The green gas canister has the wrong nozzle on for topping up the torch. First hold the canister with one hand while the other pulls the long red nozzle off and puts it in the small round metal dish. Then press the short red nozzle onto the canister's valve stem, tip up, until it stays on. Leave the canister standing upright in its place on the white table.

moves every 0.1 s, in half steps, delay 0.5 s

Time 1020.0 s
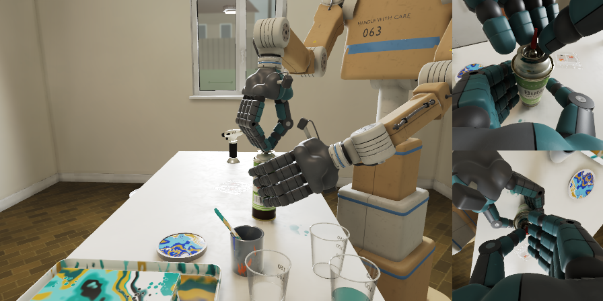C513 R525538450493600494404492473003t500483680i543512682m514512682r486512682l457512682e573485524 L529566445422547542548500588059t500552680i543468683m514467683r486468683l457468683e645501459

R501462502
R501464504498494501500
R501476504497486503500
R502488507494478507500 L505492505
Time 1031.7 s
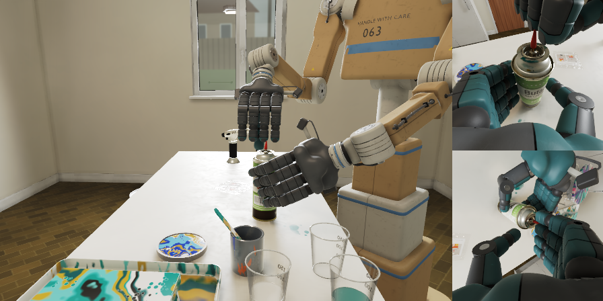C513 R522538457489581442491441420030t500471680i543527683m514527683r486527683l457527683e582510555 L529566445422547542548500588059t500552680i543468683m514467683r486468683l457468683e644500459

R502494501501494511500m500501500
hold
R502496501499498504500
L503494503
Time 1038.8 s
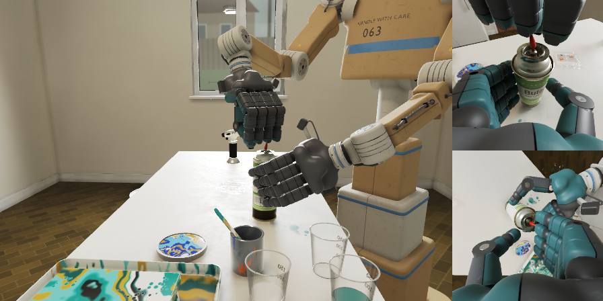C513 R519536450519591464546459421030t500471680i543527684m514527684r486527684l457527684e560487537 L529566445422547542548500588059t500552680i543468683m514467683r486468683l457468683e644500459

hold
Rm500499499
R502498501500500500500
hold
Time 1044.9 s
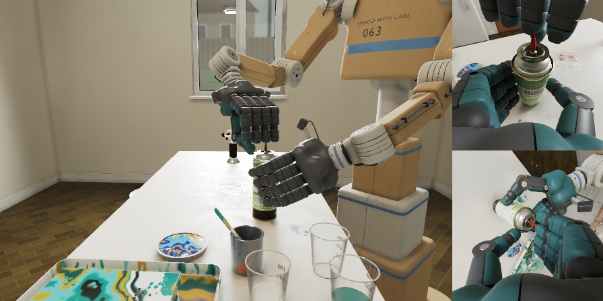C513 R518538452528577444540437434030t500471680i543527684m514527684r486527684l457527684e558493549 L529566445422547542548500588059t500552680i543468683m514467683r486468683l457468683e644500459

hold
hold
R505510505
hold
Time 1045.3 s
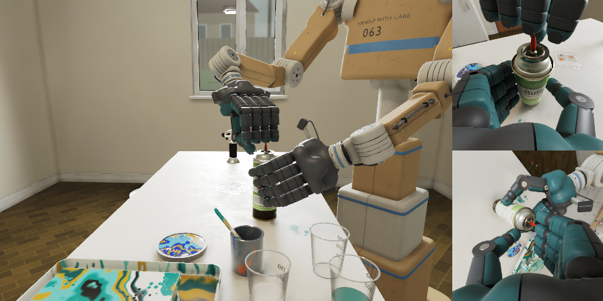C513 R518538452528577443540437434030t500471680i543527684m514527684r486527684l457527684e558493549 L529566445422547542548500588059t500552680i543468683m514467683r486468683l457468683e644500459

R505512505m500492498
hold
hold
hold
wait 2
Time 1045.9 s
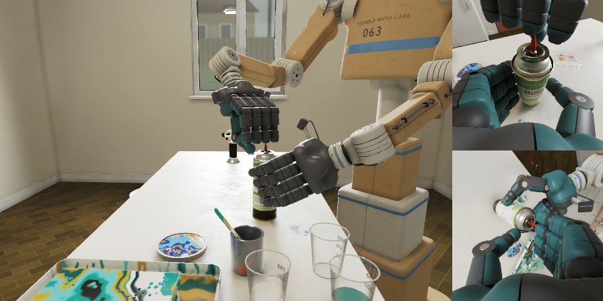C513 R518539452529578444540437434030t500471680i543527684m514527684r486527684l457527684e558494549 L529566445422547542548500588059t500552680i543468683m514467683r486468683l457468683e644500459

hold
R506500502
R504494501m500492498
R504484501
R503478503
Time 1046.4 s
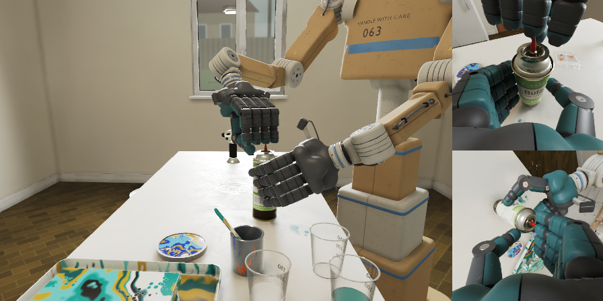C513 R518539452528578444540437434030t500471680i543527684m514527684r486527684l457527684e558494549 L529566445422547542548500588059t500552680i543468683m514467683r486468683l457468683e644500459

R503474505m500496499
R500478506m500500499
Rm500501500
hold
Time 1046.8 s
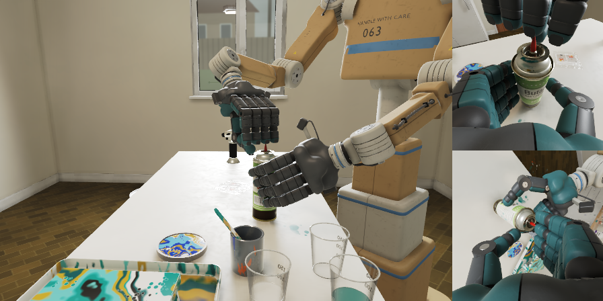C513 R518539452528578444540437433029t500471680i543526683m514526683r486526683l457526683e558494549 L529566445422547542548500588059t500552680i543468683m514467683r486468683l457468683e644500459

Rm500501500
hold
hold
hold
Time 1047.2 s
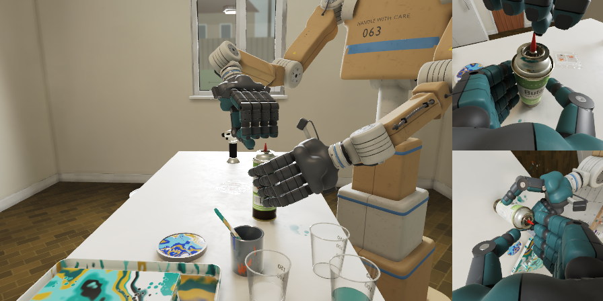C513 R518535453528578444541438433028t500471680i543525683m514525683r486525683l457525683e557494550 L529566445422547542548500588059t500552680i543468683m514467683r486468683l457468683e644500459

hold
R504496499
hold
hold
hold
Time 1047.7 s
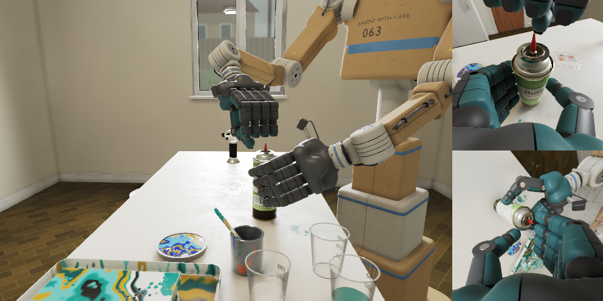C513 R517535453528578444541438433029t500471680i543526684m514526684r486526684l457526684e557493550 L529566445422547542548500588059t500552680i543468683m514467683r486468683l457468683e644500459

R499496510502508494500t500494500i500506500m500506500r500506500l500506500 L505492504t500491499i500504499m500504499r500504499l500504499
R495496517503514488500t500489500i500511500m500511500r500511500l500511500 L505488504t500501500i500501500m500501500r500501500l500501500
R493498527503520482500t500484500i500516500m500516500r500516500l500516500 L503488503i500499500m500499500r500499500l500499500
R491498533504524478500t500481500i500518500m500518500r500518500l500518500 Lt500501500i500498500m500498500r500498500l500498500
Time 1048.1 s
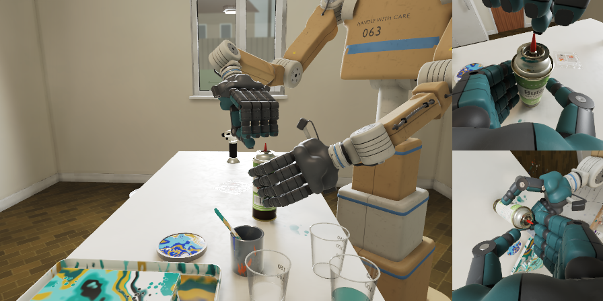C513 R518535453528578444541438433029t500471680i543526684m514526684r486526684l457526684e557493550 L529566445422547542548500588059t500552680i543468683m514467683r486468683l457468683e644500459

R490498535504526476500t500479500i500519500m500519500r500519500l500519500 Lt500501500i500497500m500497500r500497500l500497500
R489498532503526474500t500478500i500519500m500519500r500519500l500519500 Lt500502500i500497500m500497500r500497500l500497500
R489500532503526474500t500482500i500515500m500515500r500515500l500515500 Lt500509500i500488500m500486500r500488500l500488500
R492500529504526476500 L508494502t500513500i500479500m500475499r500479500l500479500
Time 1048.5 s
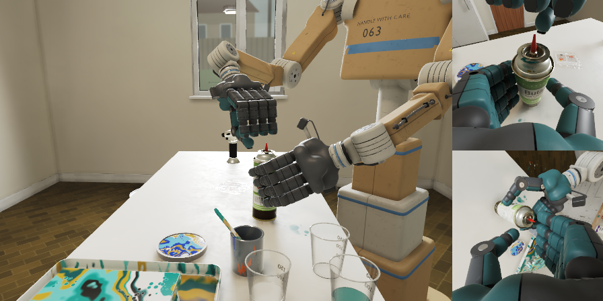C513 R517534455529577443532437430041t500466680i543533684m514533684r486533684l457533684e557494551 L529565445422547542548500588061t500554680i543467684m514467684r486467684l457467684e645501459

R498502522504526476500 L512490501t500517500i500476500m500473499r500476500l500476500
R502508515504524476500 L518488501t500512501m500482500
R505510505504526476500 L525484499t500506500m500491500
R510512501504526476500i500501500m500501500r500501500l500501500 L528482495t500501500m500497500
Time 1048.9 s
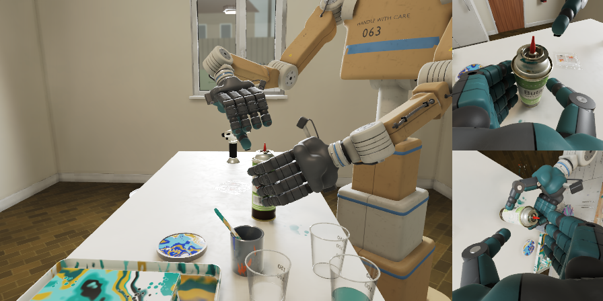C513 R514535462531573440505435424083t500445681i543554684m514554684r486554684l457554684e555495558 L529565445422547542548500588065t500555680i543464684m514464684r486464684l457464684e645501459

R513514499504526476500 L537474487t500497500
R511514499504526476500 L545466481t500496500
R513514499504526476500 L550462478t500495500
R513514499504526476500 L549462480
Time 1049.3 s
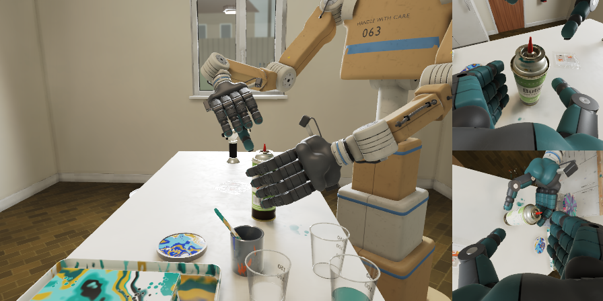C513 R512536466532569436478439424097t500437681i543560684m514560684r486560684l457560684e554497564 L531564445422547542548500588103t500569680i543440684m514440684r486440684l457440684e647502460

R511514499503526476500 L550462483
R511514499503526476500 L550460483
R510514501504526476500 L548458484t500499500
R511512499504526476500 L545458486
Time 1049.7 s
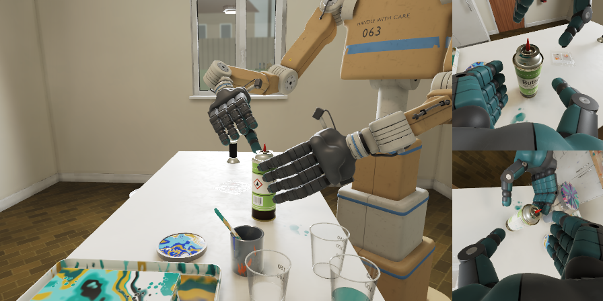C513 R514540466532566432453449429098t500437681i543561684m514561684r486561684l457561684e556499566 L538559441422547541547501588103t500568680i543439684m514439684r486439684l457439684e655507461

R511514499504526476500 L543464487
R511514499504526476500 L536470489
R511514499504526476500 L521480493
R510514501504526476500
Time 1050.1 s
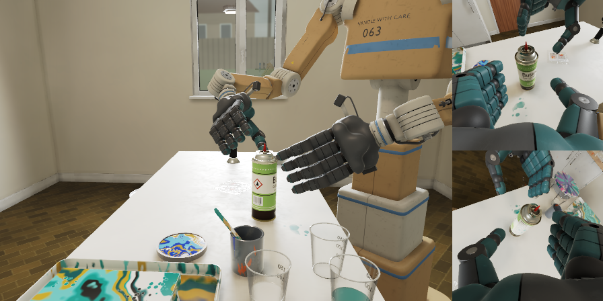C513 R516544465530562427431462439098t500436681i543561684m514561684r486561684l457561684e560502568 L549551437422547541547501588100t500565680i543439684m514439684r486439684l457439684e665511461

R510514501504526478500
R510514501504524478500
R508508500503520482500
R506506500501514488500
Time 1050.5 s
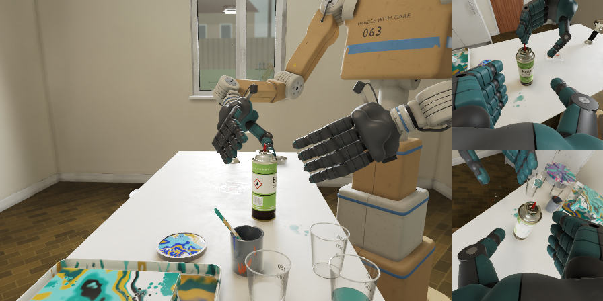C513 R517548465526560424414478453098t500436681i543561684m514561684r486561684l457561684e563505570 L557544434422547541547500588100t500565680i543439684m514439684r486439684l457439684e674512459

R506502502500508494500
hold
R502496501500500500500
R502496501
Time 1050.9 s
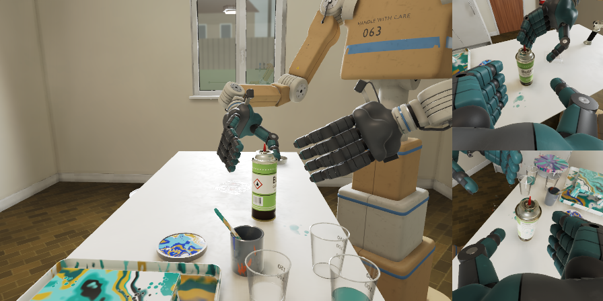C513 R519551464522558421405495470098t500436681i543561684m514561684r486561684l457561684e567508571 L557544434422547542548500588100t500565680i543439684m514439684r486439684l457439684e674512458

hold
hold
hold
hold
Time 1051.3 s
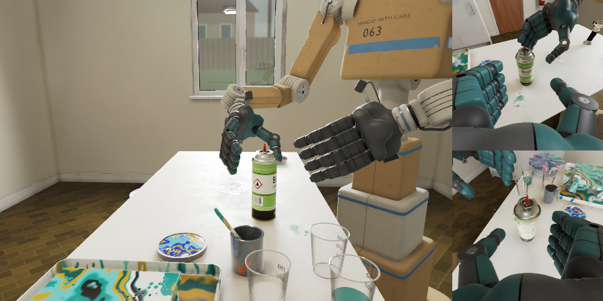C513 R519552464520557420403500475098t500436681i543561684m514561684r486561684l457561684e569509572 L557544434422547542548500588100t500565680i543439684m514439684r486439684l457439684e674512458

L501498502
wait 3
R506510485t500504500i500496500m500496500r500496500l500496500
R510522470
R513528460i500496500m500496500r500496500l500496500
R513528462t500504500i500496500m500496500r500496500l500496500
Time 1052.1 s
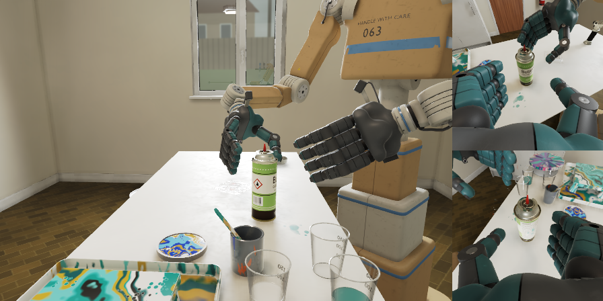C513 R519552464521557421403500475098t500436681i543561684m514561684r486561684l457561684e569509572 L557544434422547542548500588100t500565680i543439684m514439684r486439684l457439684e674512458

R513528462t500505500i500496500m500496500r500496500l500496500
R512528466i500496500m500496500r500496500l500496500
R510522472t500505500i500495500m500495500r500495500l500495500
R508514479t500505500i500495500m500495500r500495500l500495500
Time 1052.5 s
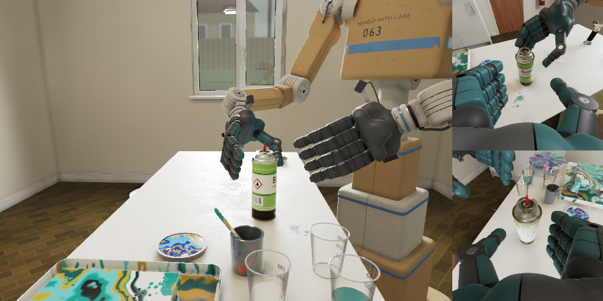C513 R521556460521557421403500474094t500439681i543558684m514558684r486558684l457558684e569508569 L557544434422547542548500588100t500565680i543439684m514439684r486439684l457439684e674512459

R505504489t500505500i500495500m500495500r500495500l500495500
Rt500505500i500495500m500495500r500495500l500495500
Rt500505500i500495500m500495500r500495500l500495500
Rt500505500i500495500m500495500r500495500l500495500
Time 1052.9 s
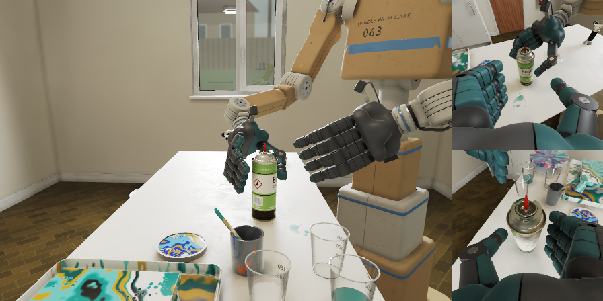C513 R523563451521557421403500474086t500442681i543554684m514554684r486554684l457554684e569506560 L557544434422547542548500588100t500565680i543439684m514439684r486439684l457439684e674512459

Rt500505500i500495500m500495500r500495500l500495500
Rt500505500i500495500m500495500r500495500l500495500
Rt500505500i500495500m500495500r500495500l500495500
Rt500501500i500495500m500495500r500495500l500495500
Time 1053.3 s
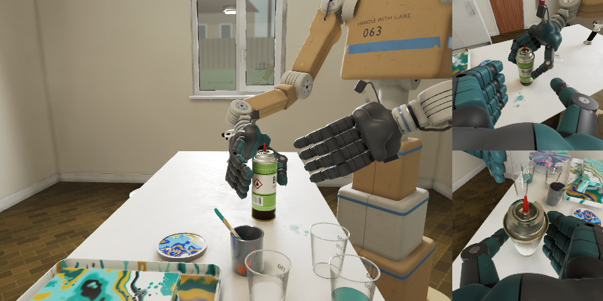C513 R523565449521557421403500475076t500447681i543549684m514549684r486549684l457549684e569505557 L557544434422547542548500588100t500565680i543439684m514439684r486439684l457439684e674512459

R501496502i500494500m500494500r500494500l500494500
Rt500499500i500494500m500494500r500499500l500494500
Ri500494500m500494500l500494500
Ri500494500m500494500l500494500
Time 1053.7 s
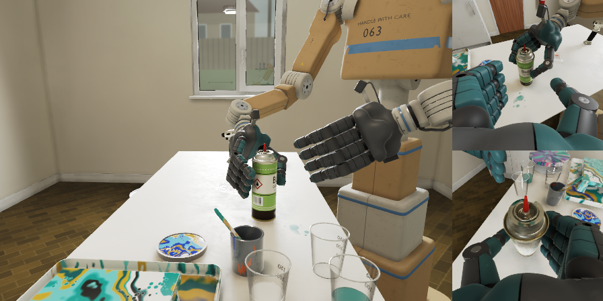C513 R523565449521557421403500475066t500451681i543543684m514543684r486543684l457543684e569505557 L557544434422547542548500588100t500565680i543439684m514439684r486439684l457439684e674512459

Ri500494499m500494499l500494499
Rt500500499i500494499m500494499l500494499
Ri500494499m500494499l500494499
hold
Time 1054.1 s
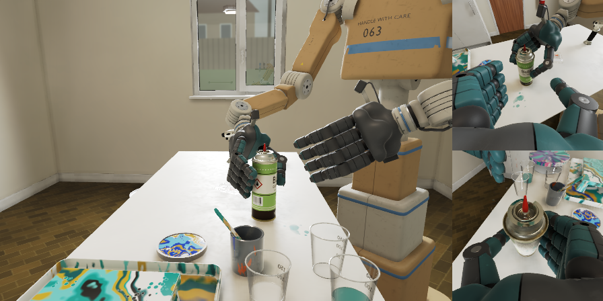C513 R523565449520557421403499475062t500451681i543539684m514539684r486539684l457539684e569505557 L557544434422547542548500588100t500565680i543439684m514439684r486439684l457439684e674512459

Rt500501500i500494500m500494500l500494500
Rt500501500
hold
Rt500501500i500494499m500494499l500494499
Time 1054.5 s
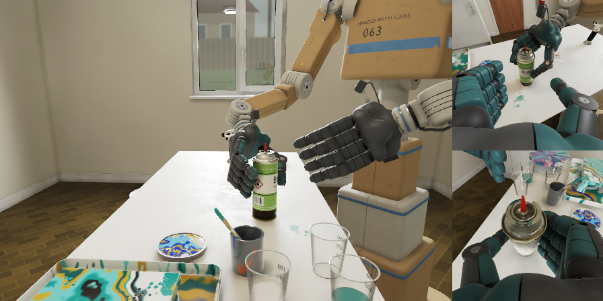C513 R523565449520557421403499475062t500449681i543536684m514536684r486536684l457536684e569505557 L557544434422547542548500588100t500565680i543439684m514439684r486439684l457439684e674512459

Ri500494499m500493499l500493499
Rt500501500
hold
Rt500501500i500494500
hold
Rt500501500
Ri500499499m500499499r500499499l500499499
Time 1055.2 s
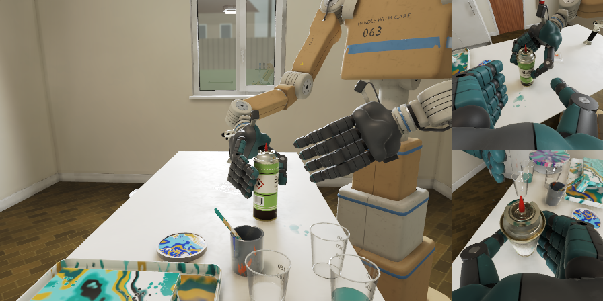C513 R523565449520557421403499475062t500447680i543534684m514534684r486534684l457534684e569505557 L557544434422547542548500588100t500565680i543439684m514439684r486439684l457439684e674512459

Rt500512499i500495499m500495499r500495499l500495499
Rt500522497i500491498m500491498r500491498l500491498
Rt500530495i500488497m500488497r500488497l500488497
Rm500488497
Rt500529495i500487497m500487497r500487497l500487497
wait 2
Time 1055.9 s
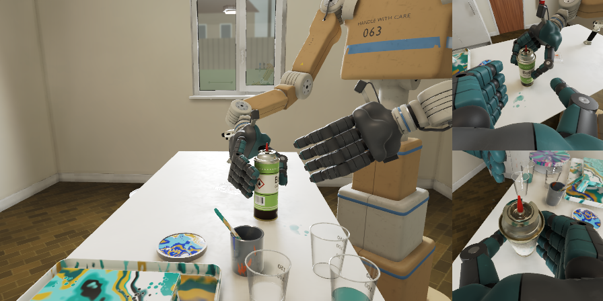C513 R523565449520557421403500475061t500445680i543533684m514533684r486533684l457533684e569505557 L557544434422547542548500588100t500565680i543439684m514439684r486439684l457439684e674512459

hold
R500478506
R499460512
R487454525500504500500
R478462542500510500500
R460472564498516499500
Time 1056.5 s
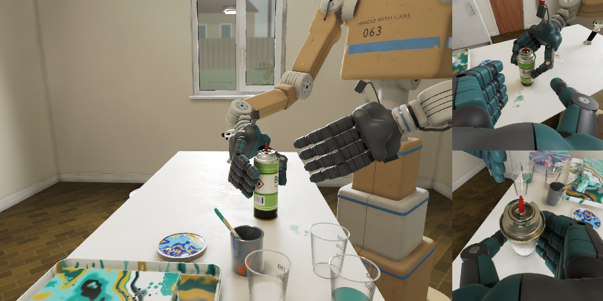C513 R523565449520557421403499475058t500448680i543532684m514532684r486532684l457532684e569505557 L557544434422547542548500588100t500565680i543439684m514439684r486439684l457439684e674512459

R448482581498522499500
R440486591498526499500
R439486593498526499500
R437486593500526500500
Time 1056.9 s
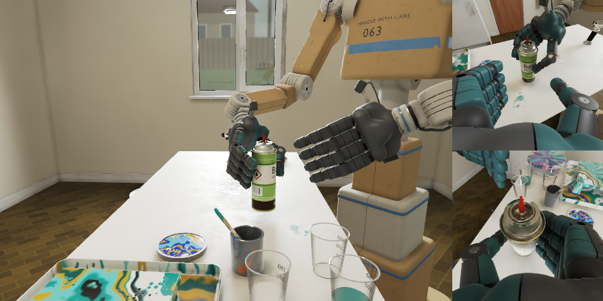C513 R521558453518558421403499477058t500448680i543532684m514532684r486532684l457532684e570507561 L557544434422547542548500588100t500565680i543439684m514439684r486439684l457439684e674512459

R437486593500528500500
R440486591500530500500
R443488592500532500500
R445490595500534500500
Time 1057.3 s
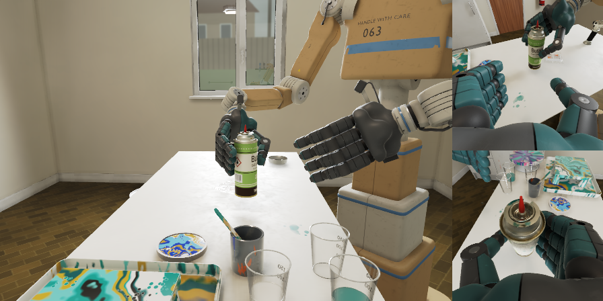C513 R509555470504557418400499494058t500448680i543532684m514532684r486532684l457532684e571510576 L557544434422547542548500588100t500565680i543439684m514439684r486439684l457439684e674512458

R445494595499534502500
R447494593499536502500
R447494593500538500500
R447494593500538500500
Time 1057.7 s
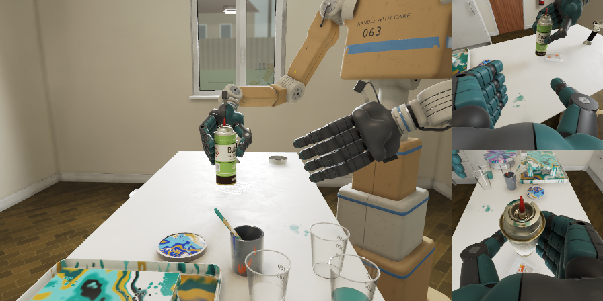C513 R495553490487557419401500516058t500448680i543532684m514532684r486532684l457532684e570510593 L557544434422547542548500588100t500565680i543439684m514439684r486439684l457439684e674512458

R447494593499538502500
R447496593501538502500
R449494594502538501500
R451494594500538500500
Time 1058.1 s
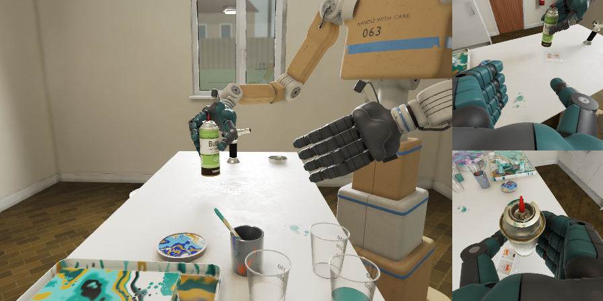C513 R482552511467557425409500541058t500448680i543532684m514532684r486532684l457532684e571508609 L557544434422547542548500588100t500565680i543439684m514439684r486439684l457439684e674512458

R454496597501540502500
R458498598501540502500
R462498599501540502500
R465500602502538501500
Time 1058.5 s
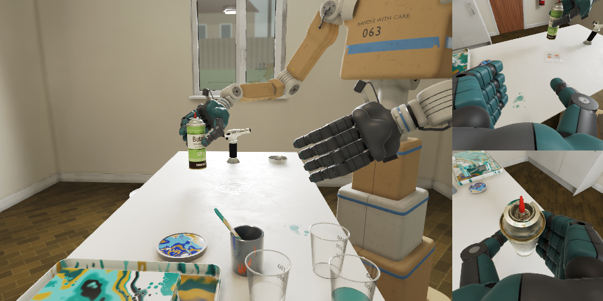C513 R469552532447557437423500564058t500448680i543532684m514532684r486532684l457532684e573504620 L557544434422547542548500588100t500565680i543439684m514439684r486439684l457439684e674512458

R467500603502538501500
R469500605501538502500
R473504607501536502500
R480506611502532501500
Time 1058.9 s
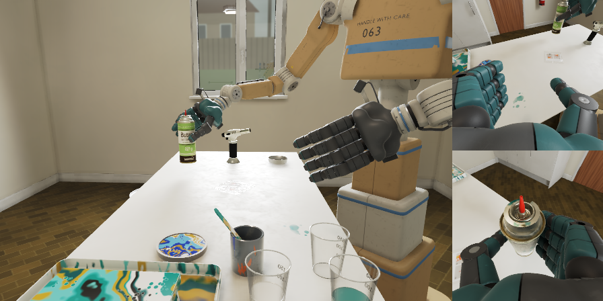C513 R459551553432557454444501583058t500448680i543532684m514532684r486532684l457532684e573500628 L557544434422547542548500588100t500565680i543439684m514439684r486439684l457439684e674512458

R488506611502526501500
R497510607502522501500
R502510596501516502500
R504512576501510502500
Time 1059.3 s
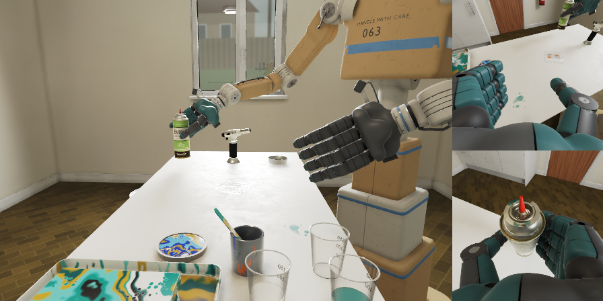C513 R451552575422557473468501595058t500448680i543532684m514532684r486532684l457532684e573496634 L557544434422547542548500588100t500565680i543439684m514439684r486439684l457439684e674512458

R503514555502508501500
R504520537
R504520524
R505512514
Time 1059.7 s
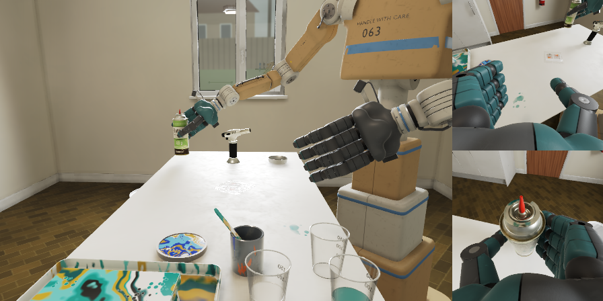C513 R448555599419557488486501599058t500448680i543532684m514532684r486532684l457532684e574491641 L557544434422547542548500588100t500565680i543439684m514439684r486439684l457439684e674512458

hold
hold
hold
hold
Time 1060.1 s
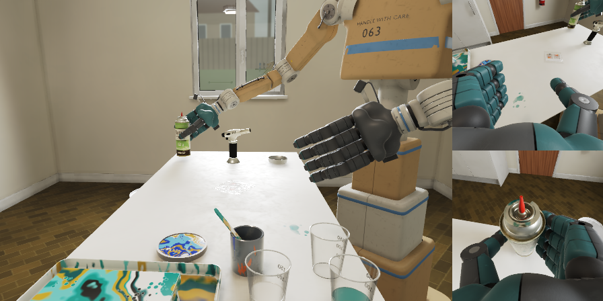C513 R448560610419557491490501599058t500448680i543532684m514532684r486532684l457532684e575489643 L557544434422547542548500588100t500565680i543439684m514439684r486439684l457439684e674512458

hold
hold
R502494499
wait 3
R504500499
